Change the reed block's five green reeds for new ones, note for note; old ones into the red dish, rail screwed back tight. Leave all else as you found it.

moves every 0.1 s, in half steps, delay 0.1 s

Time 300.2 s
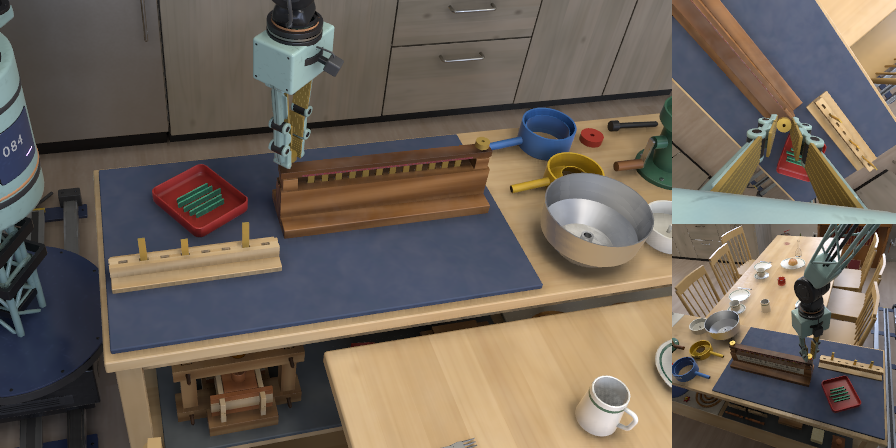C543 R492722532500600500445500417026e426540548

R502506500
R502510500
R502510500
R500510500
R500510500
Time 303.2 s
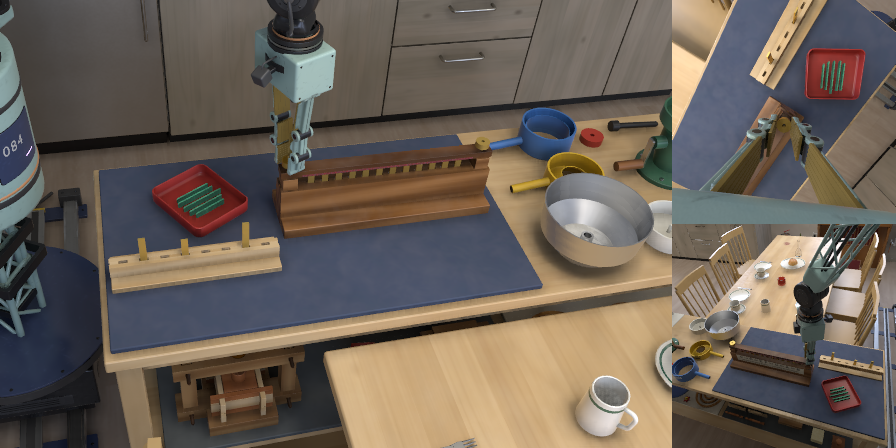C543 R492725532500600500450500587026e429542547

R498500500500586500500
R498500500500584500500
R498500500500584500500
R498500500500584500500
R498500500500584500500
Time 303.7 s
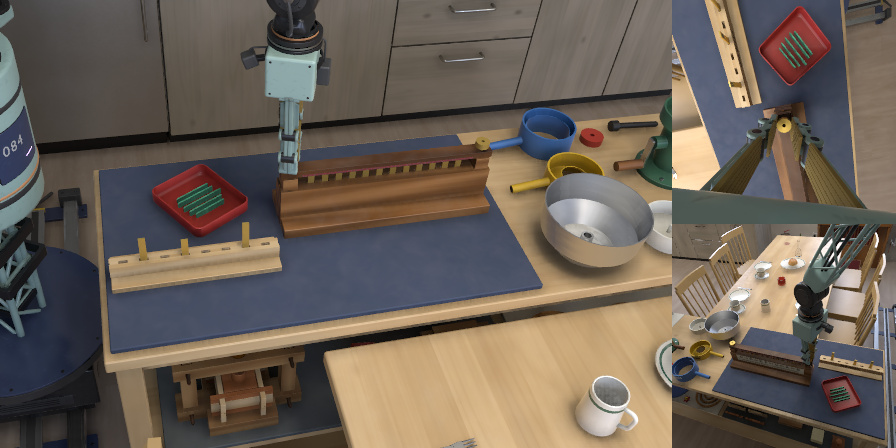C543 R492726532500600500524500597026e429542547

R498500502500584500500
R498500502500584500500
R498500502500584500500
R498500500500584500500
R498500500502584500500
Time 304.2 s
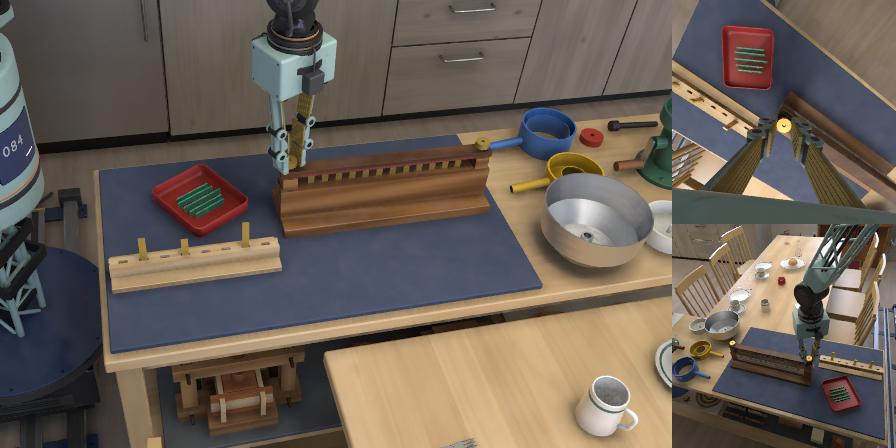C543 R492726532500600500584500554026e429542547

R498500502500584500500
R500500502500584500500
R500500502500584500500
R500500502502584500500
R500500502502584500500
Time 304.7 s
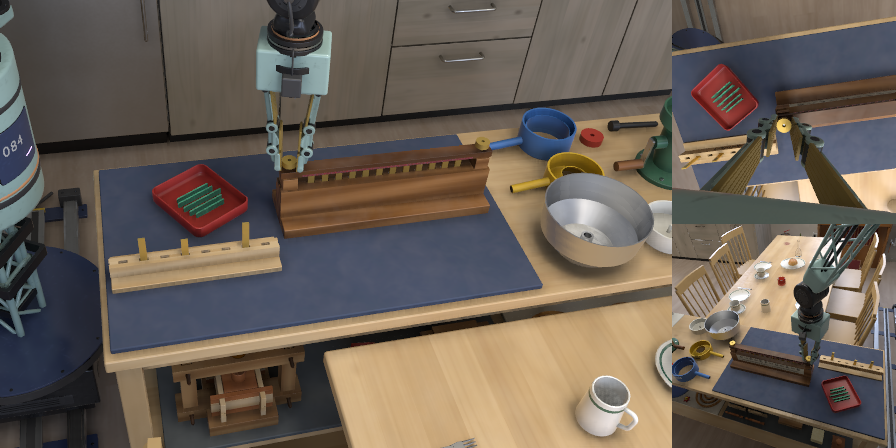C543 R492726532500600500598500482026e429542547

R500500500500584500500
R500500500500584500500
R500500502500586500500
R500500502500584498500
R500500502500584498500
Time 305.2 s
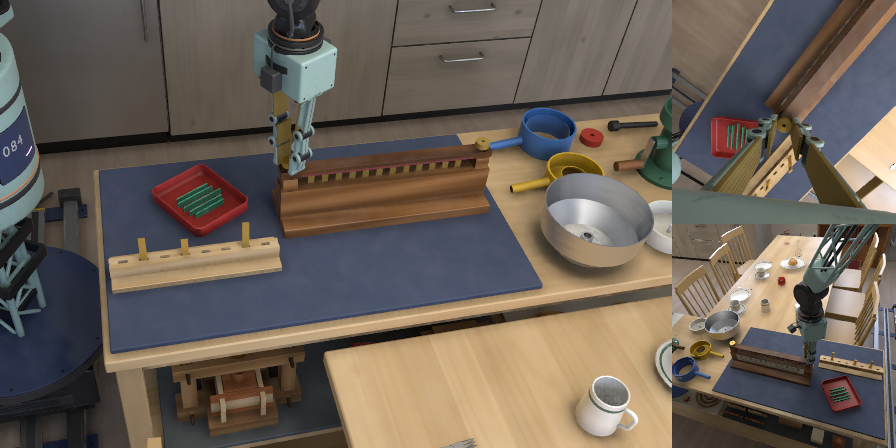C543 R492726532500600500559500419026e429542547

R500500500500584500500
R500500500500584500500
R500500500500574500500
R500500500500544498500
hold
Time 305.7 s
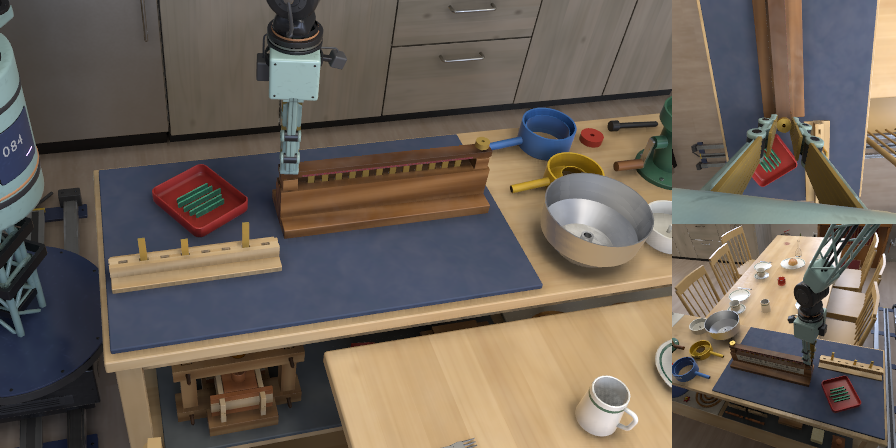C543 R492726532500600500499500400026e429542547

R500500500500502500500
hold
hold
R500500500500500500510
R500500500500500500508
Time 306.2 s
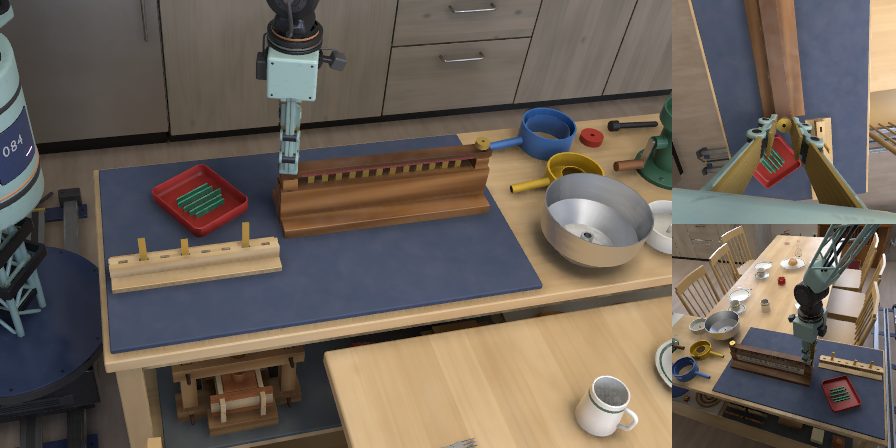C543 R492726532500600500498500400026e429542547

hold
hold
R500500500500490500500
R500500500500458500500
R500500500500430500500
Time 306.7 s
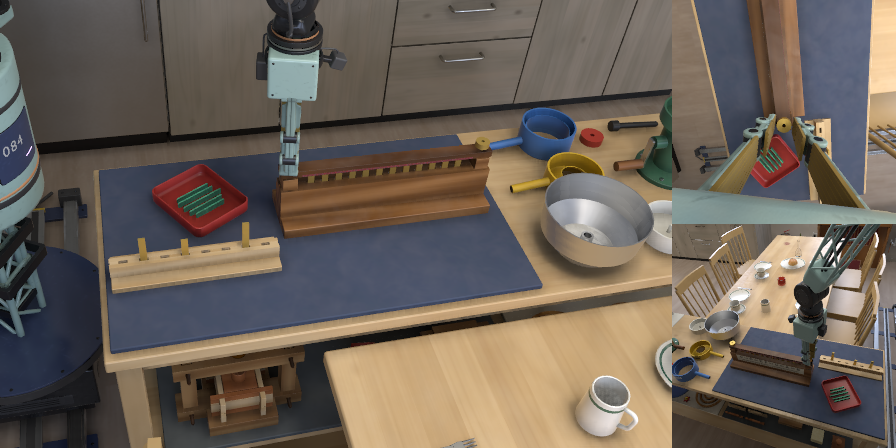C543 R492726532500600500509500400034e429542547

R500500500500414500500
R500500500500412500500
R500500500500414500500
R500500500500414500500
R500500500500414500500
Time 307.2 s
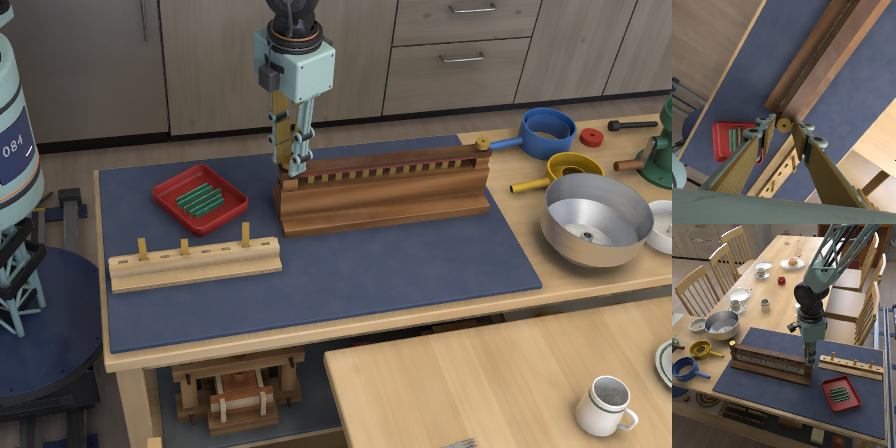C543 R492726532500600500576500435034e429542547

R500500500500414500500
R500500500500414500500
R500500500500412500500
R500500500500414502500
R500500500500414502500
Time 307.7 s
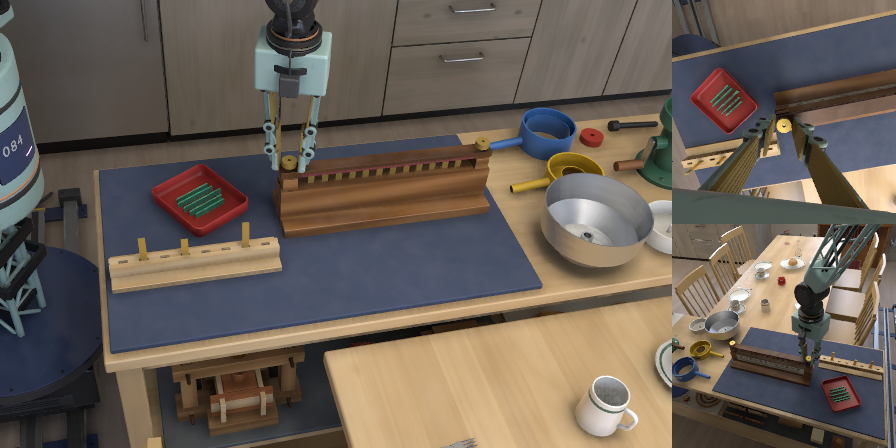C543 R492726532500600500600500507034e429542547

R500500500500414500500
R500498500500414500500
R500498500500414500500
R502500500500414500500
R500500500500414500500
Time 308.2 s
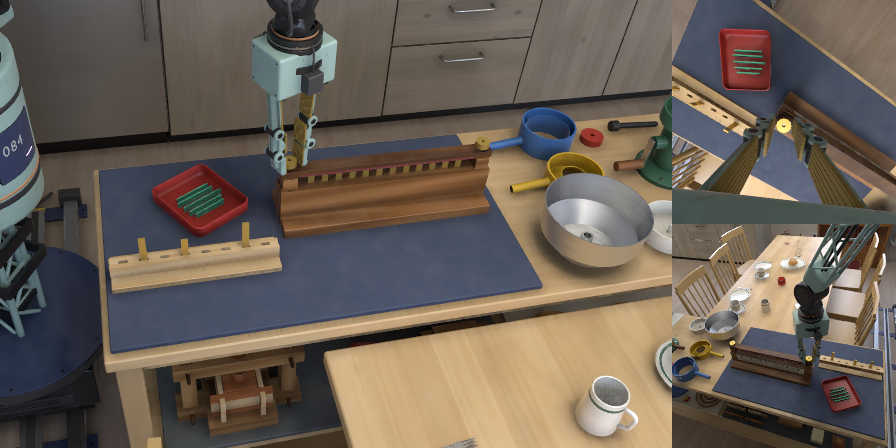C543 R492725532500600500567500575034e429542547

R500500500500414500500
R500500500500414500500
R500500500500412500500
R500500500500414500500
R500500500500414500500
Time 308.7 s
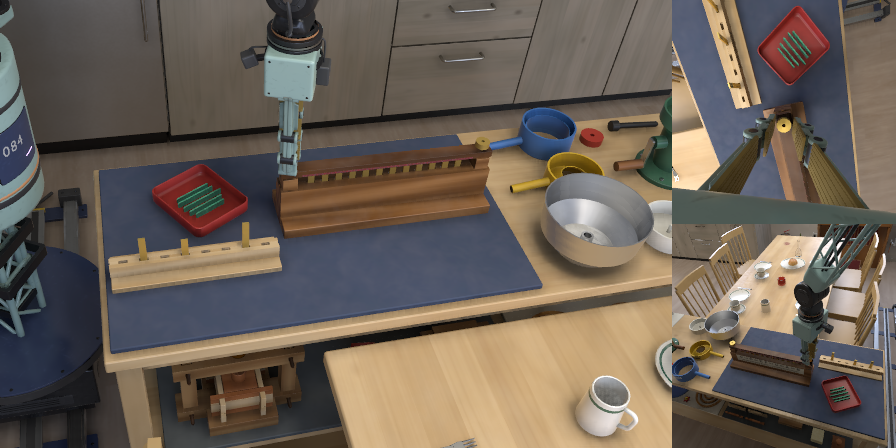C543 R492725532500600500495500600034e429542547

R500500500500414500500
R500500500500414500500
R500500500500414500500
R500500500500414500500
R500500500500414500500
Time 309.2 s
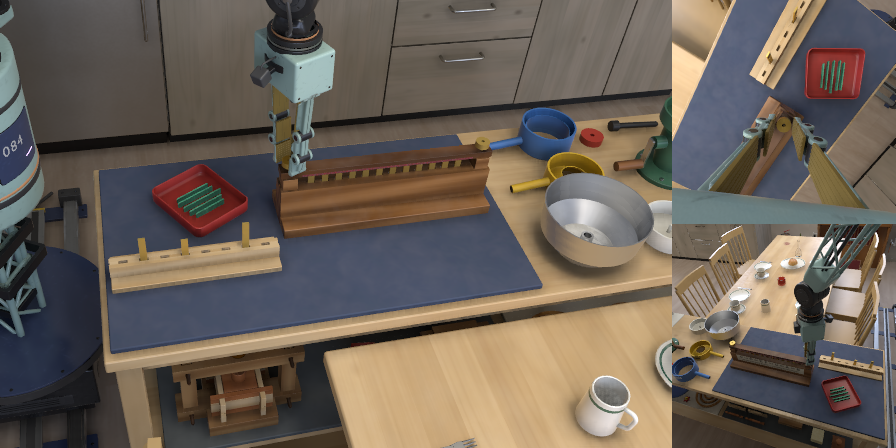C543 R492725532500600500427500568034e429542547

R500500500500412500500
R500500500500414500500
R500500500500414500500
R500500500500414500500
R500500500500414500500
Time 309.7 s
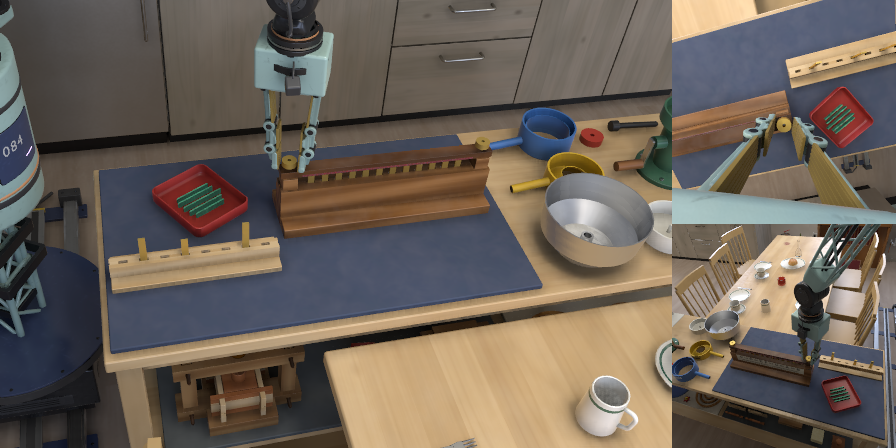C543 R492725532500600500400500497034e429542547

R500500500500414500500
R500500500500414500500
R500500500500412500500
R500500500500412500500
R500498500500414500500
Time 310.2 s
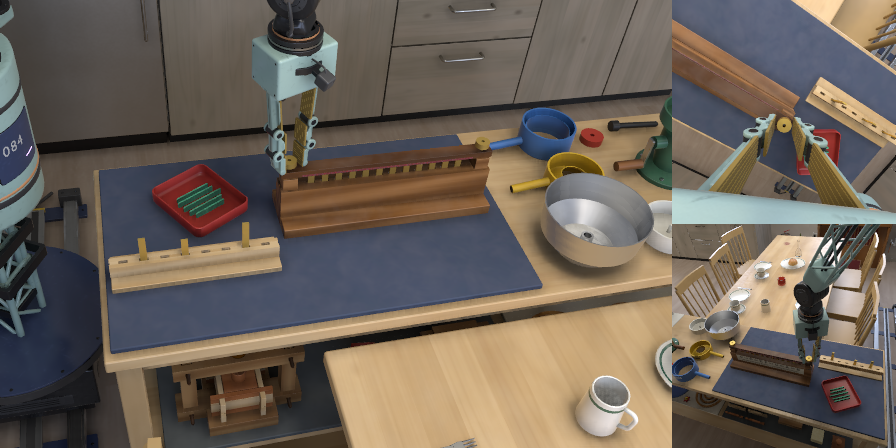C543 R492725532500600500431500428034e429542547

R500500500500430500500
R500500500500462500500
hold
R500500500500500500500
R500500500500500500465
hold
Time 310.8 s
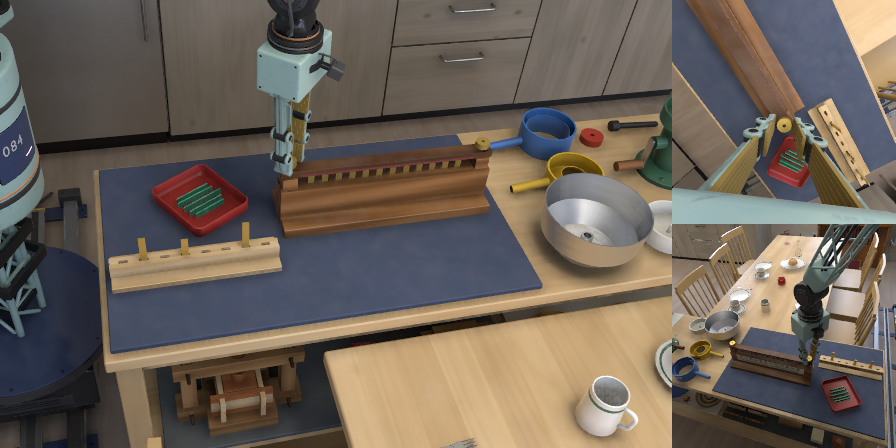C543 R492725532500600500458500409034e429542547

hold
hold
hold
hold
R500498500500516500500
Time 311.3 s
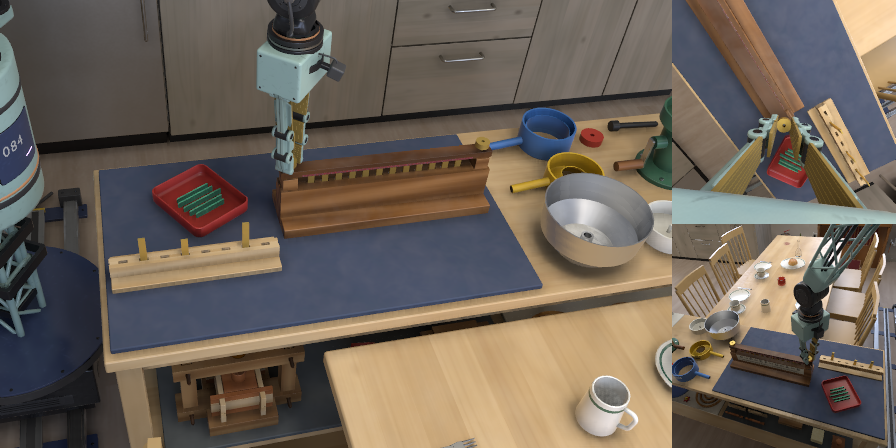C543 R492725532500600500458500409024e429542547

R500500500500548500500
R500500500500576498500
R500500500500586500500
R500500500500586500500
R500500500500586500500
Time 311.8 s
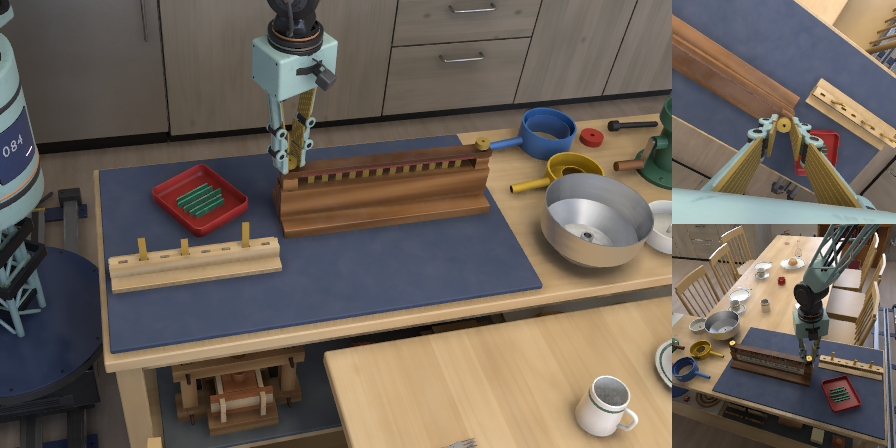C543 R492725532500600500414500450025e429542547

R500500500500586500500
R500500500500586500500
R500500500500586500500
R500500500500586500500
R500500500500586500500
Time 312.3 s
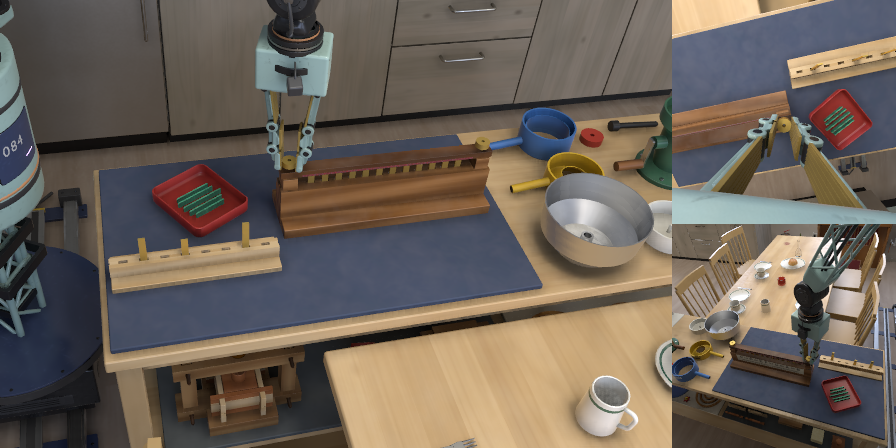C543 R492726532500600500403500525024e429542547

R500500500500586500500
R500500500500588500500
R500500500500588500500
R500500500500586500500
R500500500498586500500
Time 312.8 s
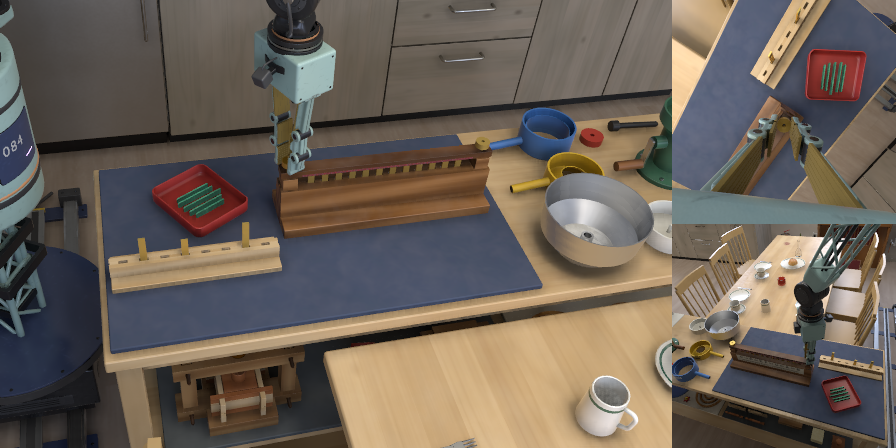C543 R492726532500600500448500586024e429542547

R500500500500586500500
R500500500500586500500
R500500500500586500500
R500500500500586500500
R500500500500586500500
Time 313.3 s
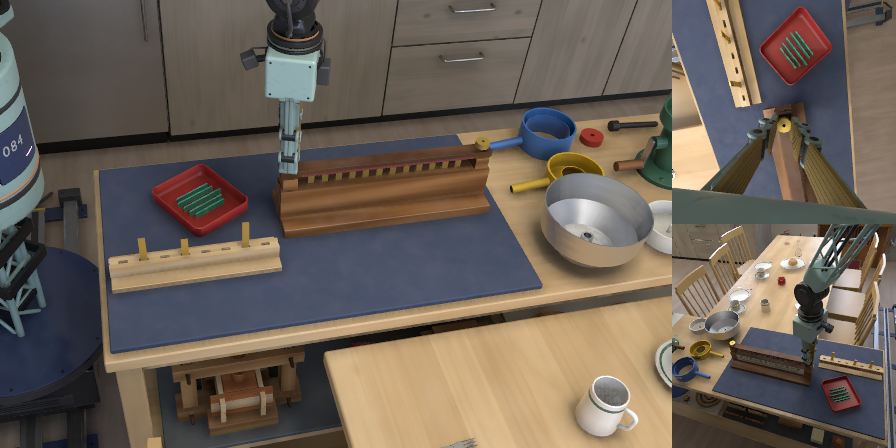C543 R492726532500600500523500597024e429542547

R500500500500588500500
R500500500500586500500
R500500500500586500500
R500500500500586500500
R500500500500588500500
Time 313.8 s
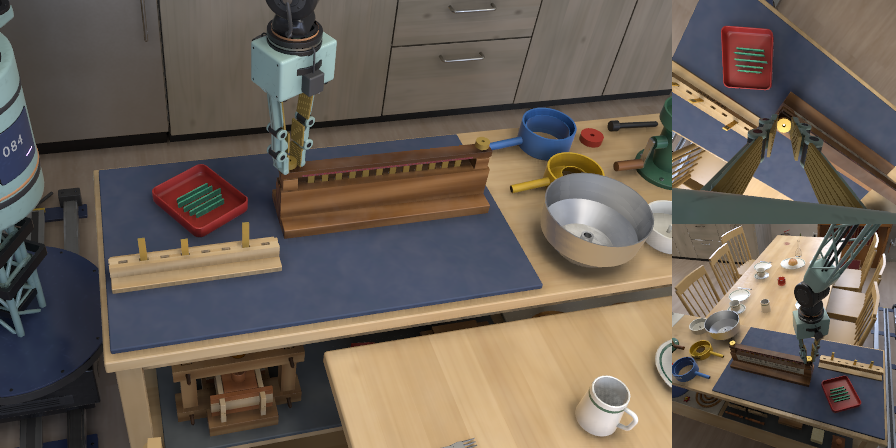C543 R492726532500600500584500554024e429542547

R500500500500588500500
R500500500500586500500
R500500500500586500500
R500500500500586500500
R500500500500586500500
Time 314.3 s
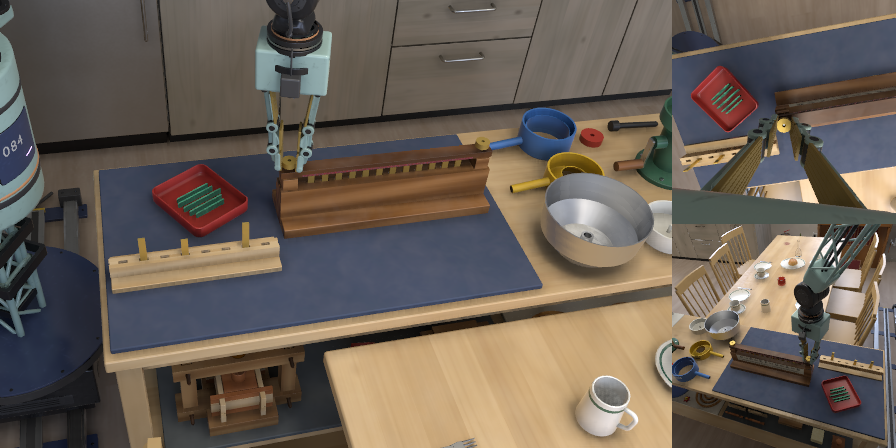C543 R492726532500600500598500479024e429542547

R500500500500586500500
R500500500500588500500
R500500500500588500500
R500500500500586500500
R500500500500586500500
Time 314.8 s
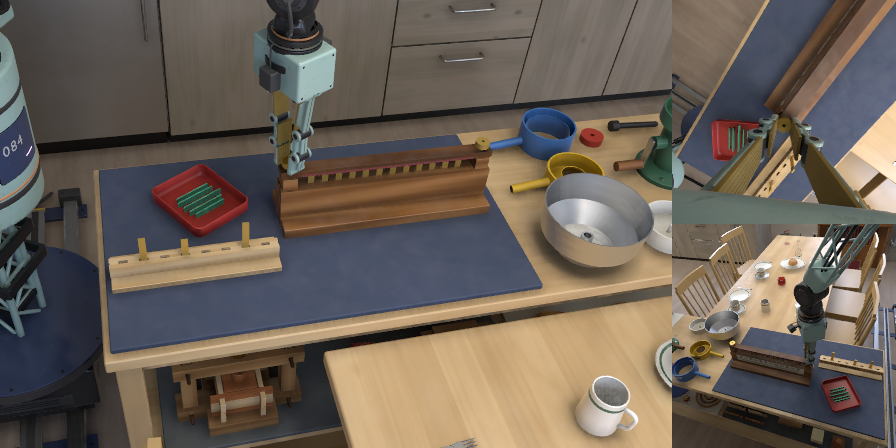C543 R492726532500600500555500416024e429542547

R500500500500586500500
R500500500500586500500
R500500500500566500500
hold
R500500500500508500500
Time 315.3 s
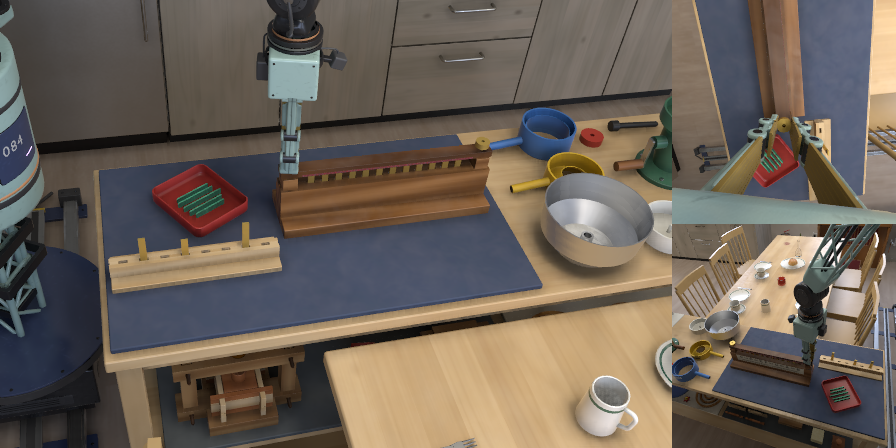C543 R492726532500600500498500400024e429542547

hold
hold
R500500500500500500510
hold
hold
hold
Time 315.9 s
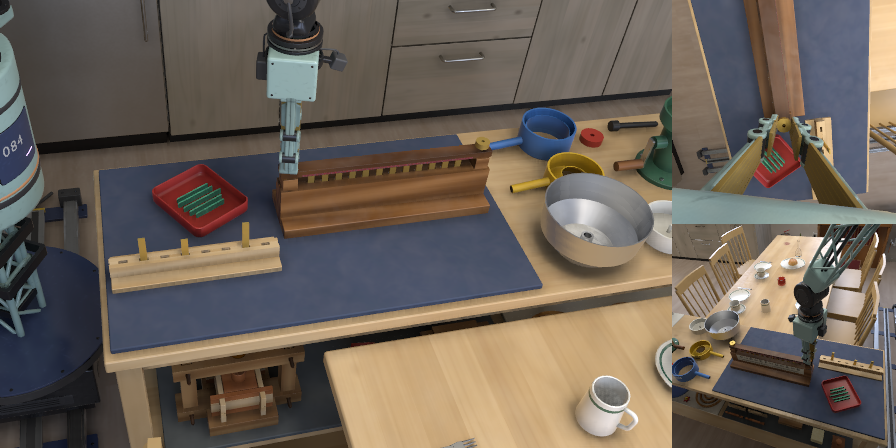C543 R492726532500600500497500400034e429542547

hold
R500500500500478500500
R500500500500444500500
R500500500500420500500
R500500500500414500500
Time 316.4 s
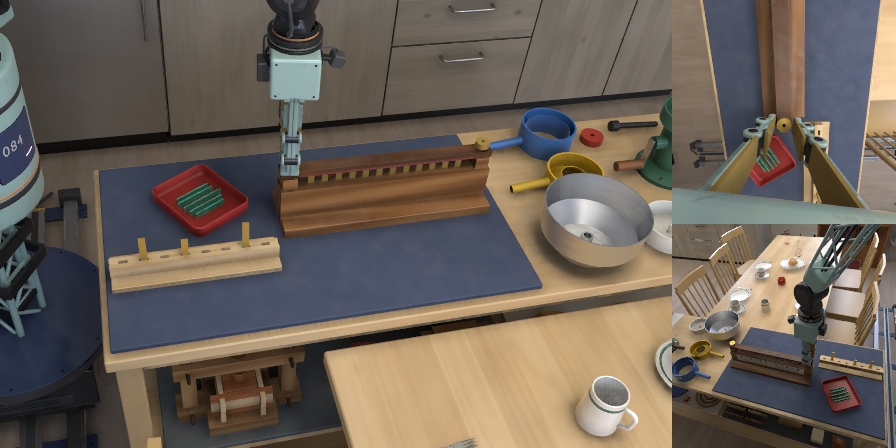C543 R492726532500600500522500402035e429542547

R500500500500414500500
R500500500500412500500
R500500500500412500500
R500500500500414500500
R500500500500414500500
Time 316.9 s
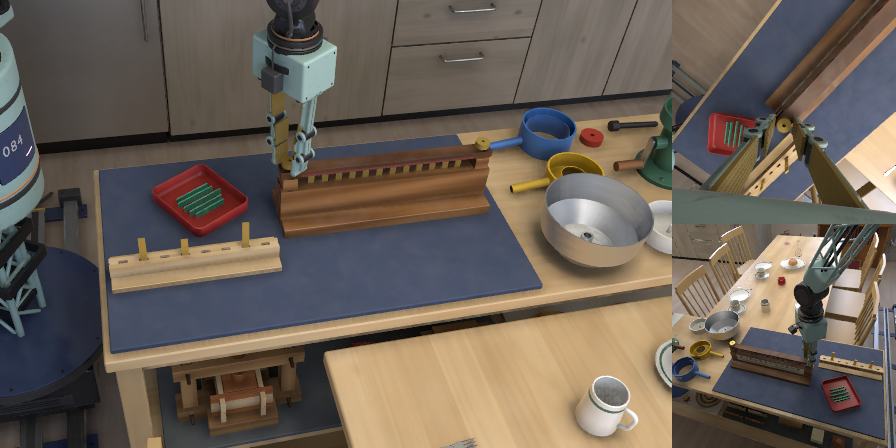C543 R492726532500600500585500447035e429542547

R500500500500414500500
R500500500500414500500
R500500500500414500500
R500500500500414500500
R500500500500414500500
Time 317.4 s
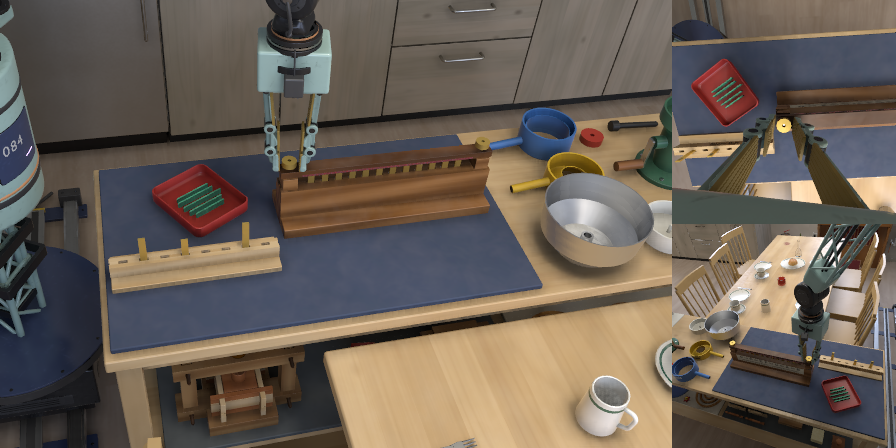C543 R492726532500600500598500520035e429542547

R500500500500412500500
R500500500500414502500
R500500500500414502500
R500500500500414500500
R500500500500414500500
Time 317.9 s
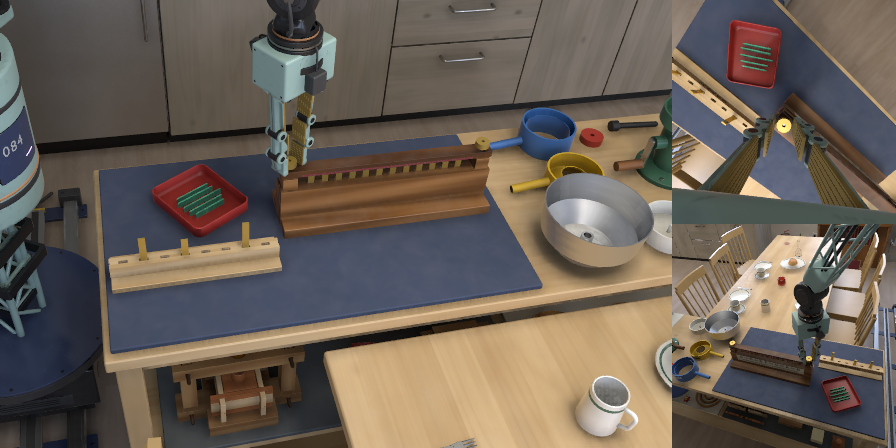C543 R492726532500600500555500583035e429542547

R500500500500414500500
R500500500500414500500
R500500500500414500500
R500500500500414500500
R500502500500414500500
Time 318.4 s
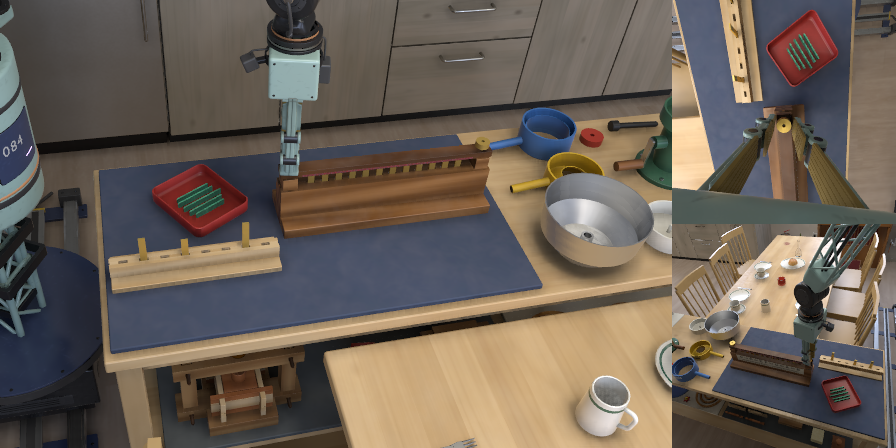C543 R492726532500600500481500598035e429542547

R500500500500414500500
R500500500500414500500
R500500500500414500500
R500500500500414500500
R500500500500412500500
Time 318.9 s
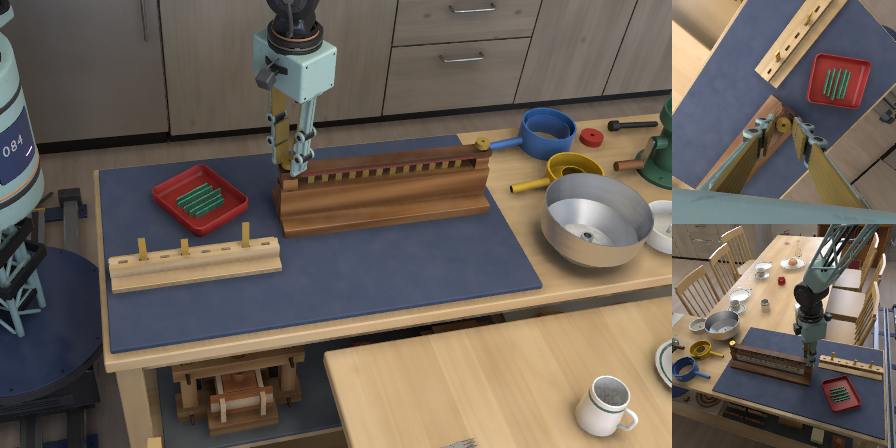C543 R492726532500600500418500557035e429542547

R500500500500412500500
R500500500500414500500
R500500500500416500500
R500500500500414500500
R500500500500414500500
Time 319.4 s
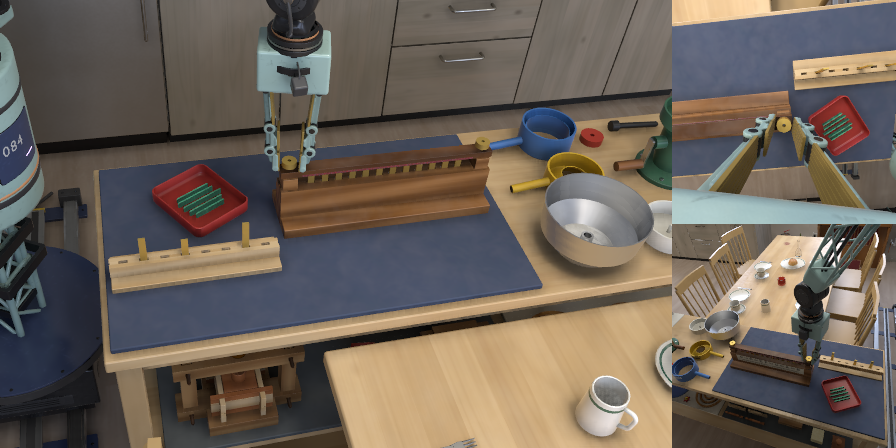C543 R492726532500600500401500483035e429542547

R500500500500414500500
R500500500500414500500
R500500500500414500500
R500500500500416500500
R500500500500440500500
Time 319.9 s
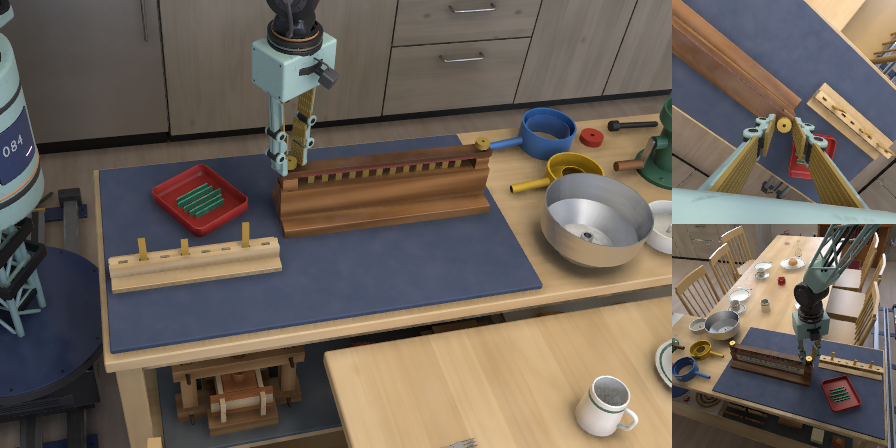C543 R492726532500600500441500419035e429542547

hold
R500500500500496500500
R500500500500500500465
hold
hold
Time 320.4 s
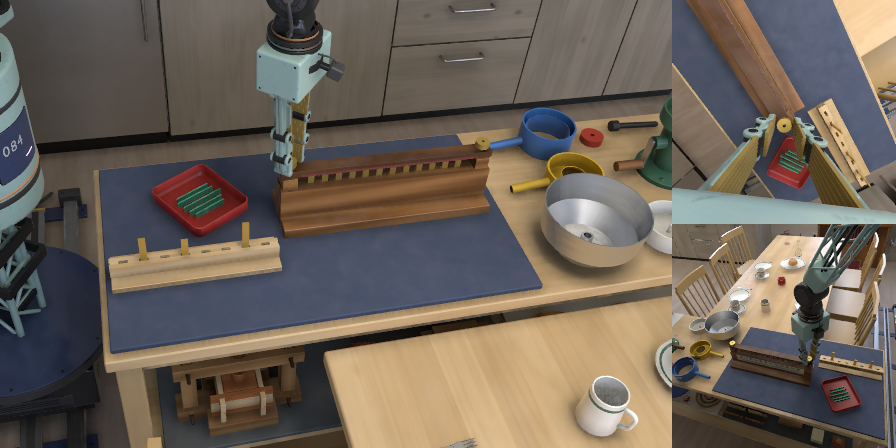C543 R492726532500600500458500409031e429542547

hold
hold
hold
R500500500500504500500
R500500500500528500500
R500500500500562500500
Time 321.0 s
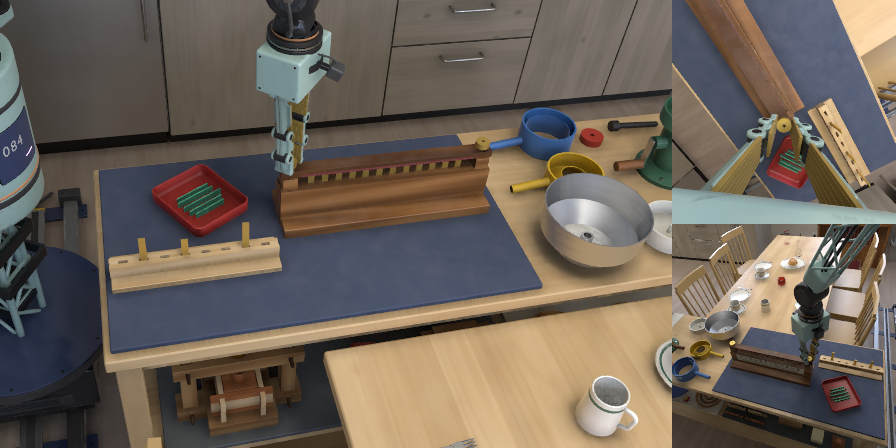C543 R492726532500600500455500410026e429542547

R500500500500582500500
R500500500500586500500
R500500500500586500500
R500500500500586500500
R500500500500588500500
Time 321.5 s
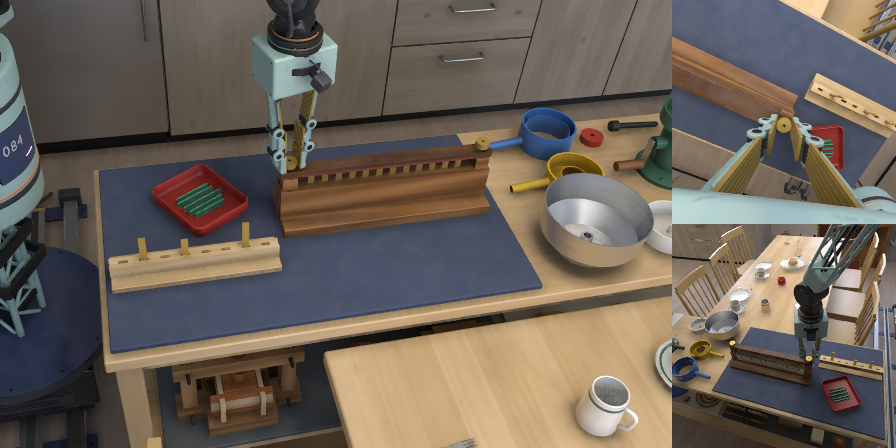C543 R492726532500600500407500462026e429542547

R500500500500588500500
R500500500500586500500
R500500500500586500500
R500500500500586500500
R500500500500586500500
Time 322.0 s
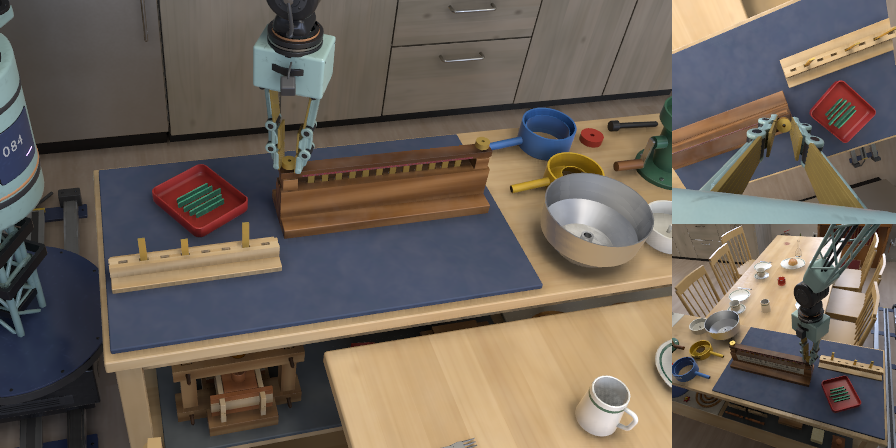C543 R492726532500600500408500538026e429543547

R500500500500586500500
R500500500500586500500
R500500500500586500500
R500500500500586500500
R500500500500586500500
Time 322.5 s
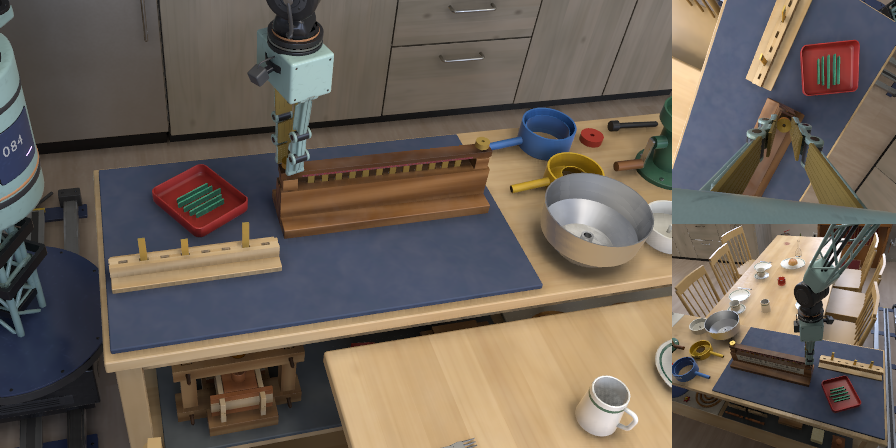C543 R492726532500600500460500592026e429543547

R500500500500586500500
R500500500500586500500
R500500500500588500500
R500500500500586500500
R500500500500586500500
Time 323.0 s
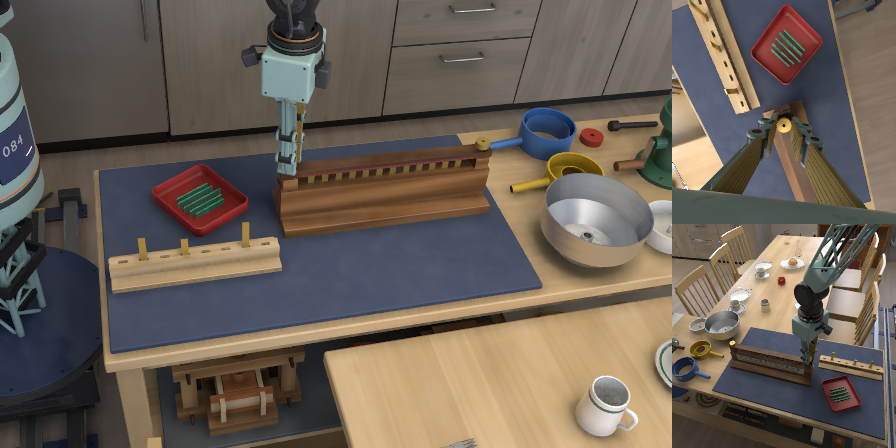C543 R492726532500600500537500593026e429543547

R500500500500586500500
R500500500500586500500
R500500500500586500500
R500500500500588500500
R500500500500588500500
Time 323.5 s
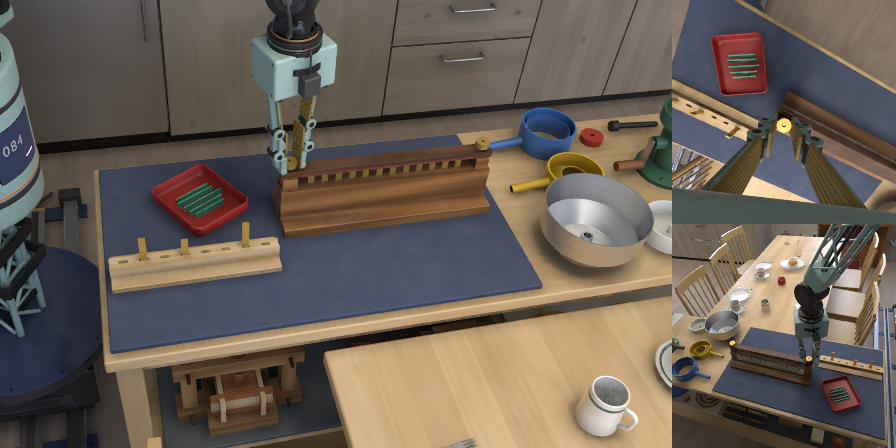C543 R492726532500600500591500541026e429542547

R500500500500586500500
R500500500500586500500
R500500500500586500500
R500500500500586500500
R500500500500586500500
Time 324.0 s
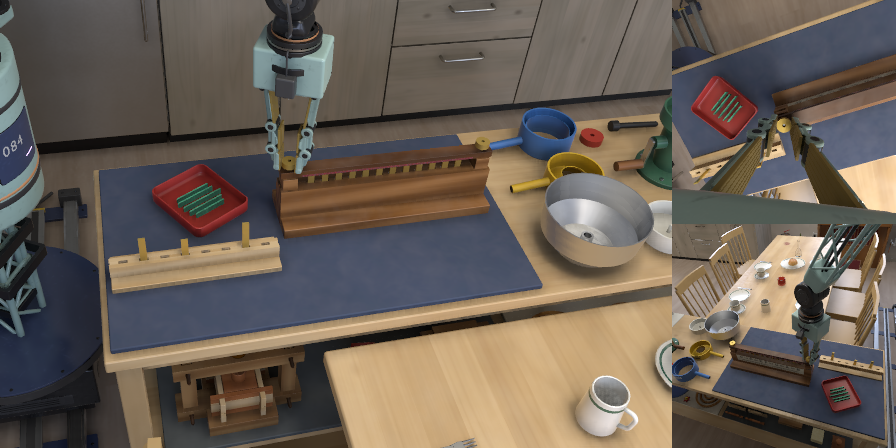C543 R492726532500600500594500466026e429542547

R500500500500586500500
R500500500500586500500
R500500500500586500500
R500500500500586500500
R500500500500586500500
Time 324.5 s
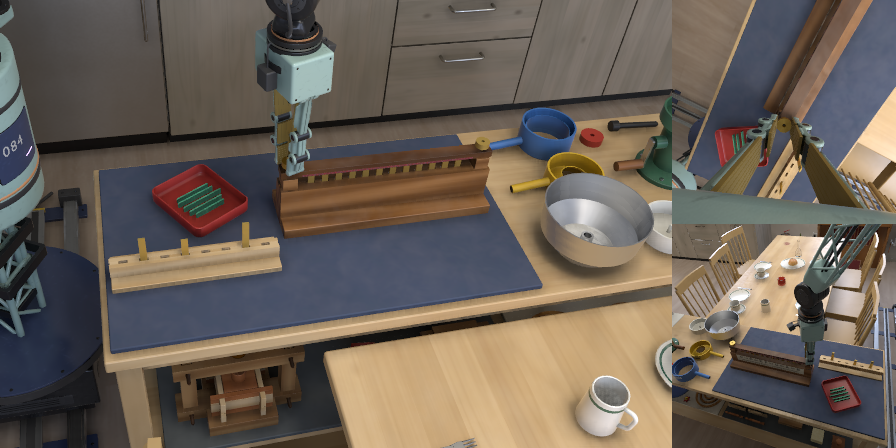C543 R492726532500600500543500410026e429542547

R500500500500582500500
R500500500500552500500
R500500500500520500500
hold
hold
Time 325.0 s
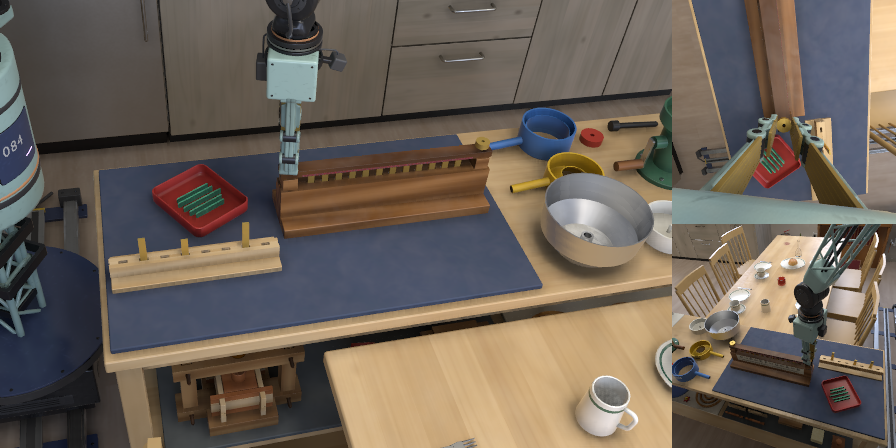C543 R492726532500600500498500400026e429543547

R500500500500500500510
R500500500500500500508
hold
hold
R500500500500494500500
R500500500500466500500
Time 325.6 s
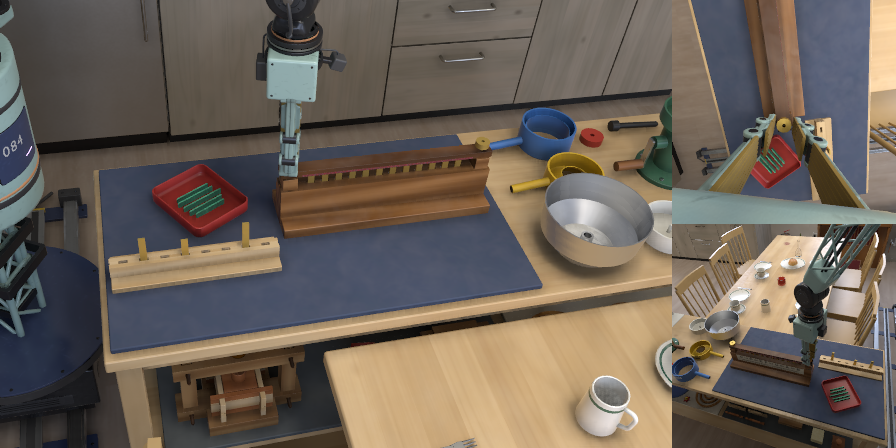C543 R492726532500600500498500400034e429543547

R500500500500434500500
R500500500500416500500
R500500500500414500500
R500500500500414500500
R500500500500412500500
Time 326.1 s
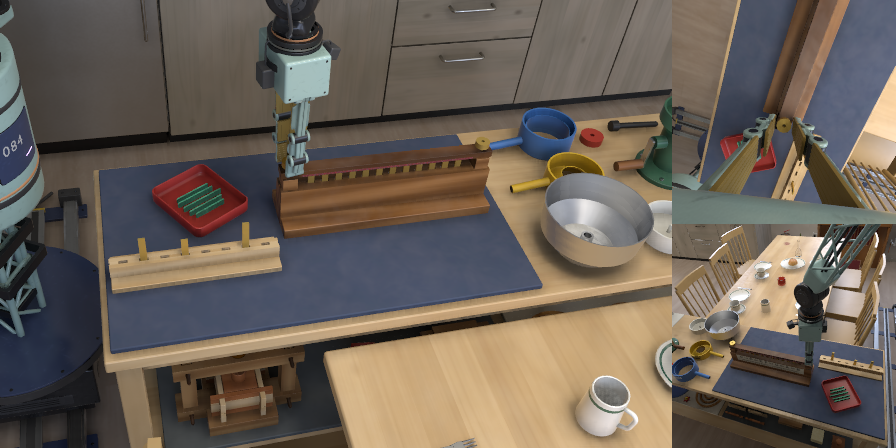C543 R492726532500600500556500417034e429542547

R500500500500414500500
R500500500500414500500
R500500500500414500500
R500500500500412500500
R500500500500414500500
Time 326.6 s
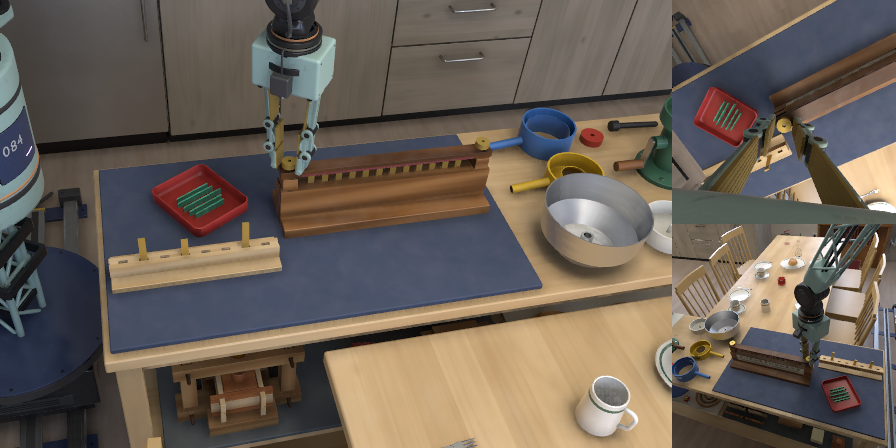C543 R492726532500600500598500480034e429542547

R500500500500414500500
R500500500500414500500
R500500500500414502500
R500500500500414500500
R500500500500414500500
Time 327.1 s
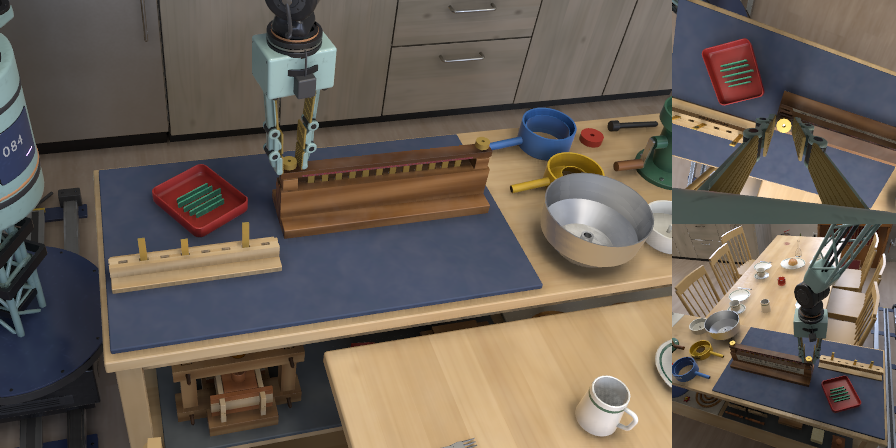C543 R492726532500600500584500555034e429543547

R500500500500414500500
R500500500500414500500
R500502500500414500500
R500500500500412500500
R500500500500412500500
